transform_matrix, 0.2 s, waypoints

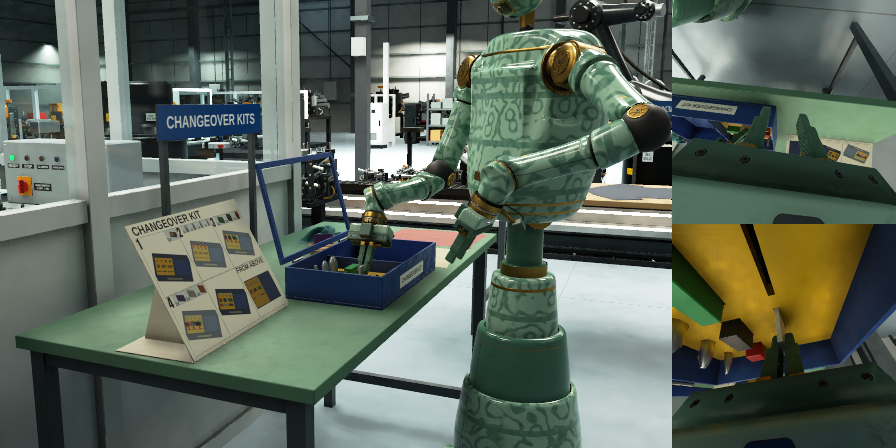R 457 -37 72, 36 42 -83, -76 65 0, 5. L 339 260 165, 31 -38 -87, 77 64 0, 37. Base. Camera 1024 1632 504, -28 -94 -17, -96 28 -1
right matrix: -0.543 -0.759 0.359 0.457 -0.630 0.651 0.423 -0.037 -0.555 0.004 -0.832 0.072; gripper: 0.005
left matrix: -0.558 0.769 0.313 0.339 0.669 0.639 -0.380 0.260 -0.492 -0.002 -0.871 0.165; gripper: 0.037
base: 0.000 0.000 0.000

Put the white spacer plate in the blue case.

right matrix: -0.544 -0.759 0.358 0.456 -0.632 0.651 0.420 -0.037 -0.552 0.002 -0.834 0.071; gripper: 0.000
